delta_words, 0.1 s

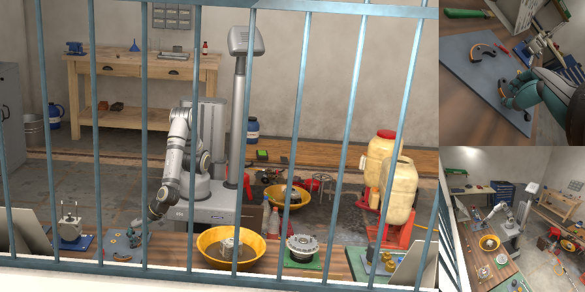R -245 974 1559, 0 100 0, -100 0 6, 19, tips 13 25 104, 18 56 105, 4 57 105. Base. Camera 1796, 2 35 94, 100 -5 0

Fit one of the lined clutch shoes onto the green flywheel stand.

R right 0 close 16t501510497i500494498m500497499 B500500500
